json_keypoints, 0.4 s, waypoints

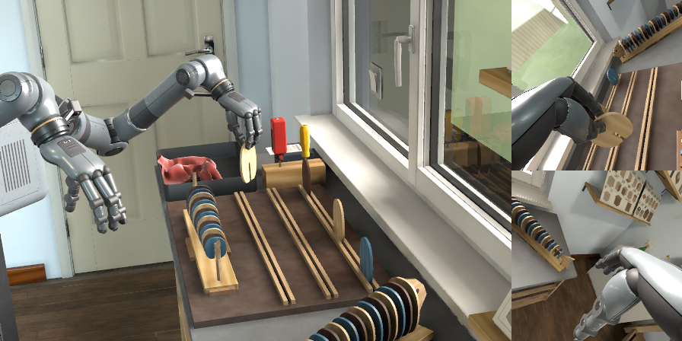R 605 -135 1208, 0 0 -100, 100 0 0, 96, tips 17 -13 122, 29 106 123, 6 107 125, -18 107 121. L 373 574 1087, 13 2 -99, -99 -4 -13, 0, tips 17 -38 123, 24 -55 124, 6 -52 125, -13 -41 60. Base. Camera 1607 -946 1727, -58 73 -34, 79 61 -5
{"right": {"points": [605.2, -134.7, 1328.3, 547.0, -134.6, 1208.4, 663.0, -134.6, 1208.2], "thumb": [16.8, -12.7, 121.9], "index": [29.1, 106.0, 123.5], "middle": [5.6, 107.0, 124.6], "ring": [-18.0, 106.8, 121.1]}, "left": {"points": [357.6, 571.5, 1206.1, 363.5, 574.0, 1085.8, 383.3, 574.9, 1088.5], "thumb": [16.9, -37.5, 122.9], "index": [24.2, -54.5, 124.2], "middle": [5.6, -52.0, 124.7], "ring": [-13.3, -40.7, 59.7]}, "base": [0.0, 0.0, 0.000]}

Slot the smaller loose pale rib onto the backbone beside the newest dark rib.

{"right": {"points": [604.8, -135.4, 1328.7, 546.7, -135.4, 1208.8, 662.7, -135.3, 1208.7]}, "left": {"points": [273.6, 563.9, 1205.9, 279.5, 562.5, 1085.6, 297.7, 554.5, 1088.3], "thumb": [21.9, -73.5, 103.3], "index": [22.7, -36.0, 115.2], "middle": [5.6, -32.0, 112.7], "ring": [-13.3, -41.7, 57.0]}, "base": [0.0, 0.1, 0.000]}
